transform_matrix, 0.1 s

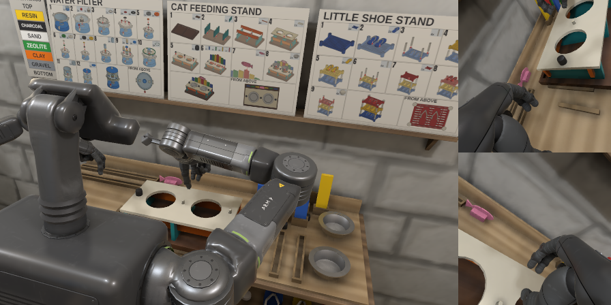R 517 -24 954, 4 -1 -100, 100 -8 4, 31, tips 15 24 124, 23 70 125, 6 70 125, -10 40 66, -22 39 60. L 460 313 950, 0 0 -100, -69 72 0, 70, tips 15 -4 125, 23 -89 126, 6 -90 126, -10 -40 66, -22 -39 60. Base. Camera -284 -342 1510, 86 22 -47, 26 -96 3
right matrix: 0.084 0.996 0.037 0.517 0.996 -0.084 -0.010 -0.024 -0.007 0.038 -0.999 0.954; gripper: 0.031; thumb: 0.015 0.024 0.124; index: 0.023 0.070 0.125; middle: 0.006 0.070 0.125; ring: -0.010 0.040 0.066; little: -0.022 0.039 0.060
left matrix: -0.719 -0.694 -0.001 0.460 -0.694 0.719 -0.002 0.313 0.002 -0.001 -1.000 0.950; gripper: 0.070; thumb: 0.015 -0.004 0.125; index: 0.023 -0.089 0.126; middle: 0.006 -0.090 0.126; ring: -0.010 -0.040 0.066; little: -0.022 -0.039 0.060
base: 0.000 0.000 0.000

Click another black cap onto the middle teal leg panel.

right matrix: 0.247 0.969 0.027 0.524 0.969 -0.247 0.011 -0.055 0.017 0.023 -1.000 0.953; gripper: 0.030; middle: 0.006 0.069 0.125
left matrix: -0.719 -0.695 -0.001 0.460 -0.695 0.719 -0.002 0.313 0.002 -0.001 -1.000 0.950; little: -0.021 -0.039 0.060
